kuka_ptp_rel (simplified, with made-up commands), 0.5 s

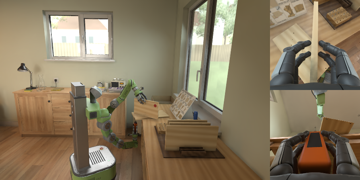R joints -18 21 11 39 -124 -142 -81, 514 -57 556, -1 -1 100, -48 -88 -1, 30, tips 18 -22 146, 18 23 146, -18 26 146, -18 -24 145. L joints -40 86 45 19 68 -139 132, 510 -248 905, 32 -60 -74, -88 -48 0, 19, tips 19 17 147, 18 -18 146, -18 -19 146, -18 18 146. Torso joints 134. Base. Camera -367 -1579 1362, 49 85 -20, 87 -49 1

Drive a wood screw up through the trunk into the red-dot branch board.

R: PTP_REL {A1 12.54, A2 -9.26, A3 -0.12, A4 8.28, A5 -0.89, A6 -0.27, A7 11.44}
R: GRIP(14.5)
L: PTP_REL {A1 0.03, A2 -0.19, A3 0.05, A4 0.09, A5 -0.01, A6 0.06, A7 -0.05}
L: GRIP(0.0)
L: SET_thumb({thumb_x -0.5, thumb_y -3.4, thumb_z 0.1})
L: SET_index({index_x 0.0, index_y 3.4, index_z 0.1})
L: SET_middle({middle_x 0.0, middle_y 4.4, middle_z 0.0})
L: SET_ring({ring_x 0.0, ring_y -6.9, ring_z -0.9})
